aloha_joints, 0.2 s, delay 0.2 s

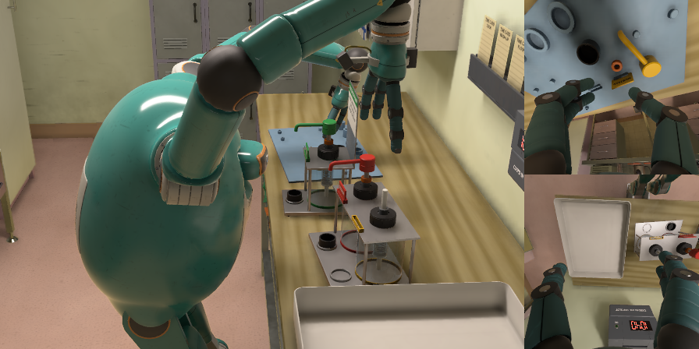R joints 4 139 33 86 139 -107 -67, 342 -351 450, 0 0 -100, 0 100 0, 126, tips 0 -75 146, 12 74 147, -12 74 147. L joints 87 79 -83 74 -83 96 -108, 457 494 104, -27 15 -95, -52 -86 2, 48, tips 0 33 146, 12 -32 147, -12 -32 147. Torso joints 472. Base. Camera 1 -1374 868, 12 89 -43, 99 -13 0
[1.513, 1.376, -1.449, 1.293, -1.450, 1.680, -1.888, 0.38, 0.000, 0.033, 0.146, 0.012, -0.032, 0.147, -0.012, -0.032, 0.147, 0.065, 2.423, 0.573, 1.500, 2.431, -1.871, -1.167, 1.00, 0.000, -0.075, 0.146, 0.012, 0.074, 0.147, -0.012, 0.074, 0.147, 0.472, 0.000, 0.000, 0.000]

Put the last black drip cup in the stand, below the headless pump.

[1.479, 1.205, -1.470, 0.955, -1.473, 1.663, -1.986, 0.38, 0.000, 0.033, 0.146, 0.012, -0.033, 0.147, -0.012, -0.032, 0.147, 0.067, 2.422, 0.573, 1.499, 2.431, -1.874, -1.167, 1.00, 0.000, -0.075, 0.146, 0.012, 0.074, 0.147, -0.012, 0.074, 0.147, 0.471, 0.000, 0.000, 0.000]
